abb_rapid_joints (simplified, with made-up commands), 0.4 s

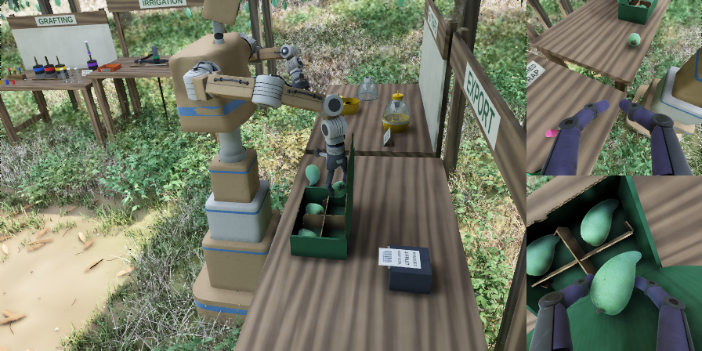R joints 95 25 -123 56 -63 20 64, 507 -337 134, 5 3 -100, 49 87 5, 53, tips 0 -35 146, 0 35 146. L joints -32 63 32 120 -67 13 133, 288 342 182, 33 -64 -69, -88 -47 1, 14, tips 0 15 146, 0 -15 147. Torso joints 583. Base. Camera 629 -1609 921, -25 83 -49, 97 24 -9
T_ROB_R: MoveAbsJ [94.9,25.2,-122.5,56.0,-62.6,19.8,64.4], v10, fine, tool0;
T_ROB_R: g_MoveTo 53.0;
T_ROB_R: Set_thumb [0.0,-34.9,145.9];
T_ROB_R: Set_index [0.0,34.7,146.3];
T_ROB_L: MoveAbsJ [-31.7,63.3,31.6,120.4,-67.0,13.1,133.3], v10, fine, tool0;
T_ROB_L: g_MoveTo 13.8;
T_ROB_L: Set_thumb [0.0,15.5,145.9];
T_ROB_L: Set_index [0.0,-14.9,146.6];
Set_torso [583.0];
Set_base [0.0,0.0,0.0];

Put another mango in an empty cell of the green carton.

T_ROB_R: MoveAbsJ [93.8,24.4,-122.8,54.9,-62.3,19.7,64.3], v20, fine, tool0;
T_ROB_R: g_MoveTo 38.3;
T_ROB_R: Set_thumb [0.0,-23.3,143.8];
T_ROB_R: Set_index [0.0,16.4,142.3];
T_ROB_L: g_MoveTo 13.9;
T_ROB_L: Set_index [0.0,-15.6,146.7];
Set_base [0.0,0.2,0.0];
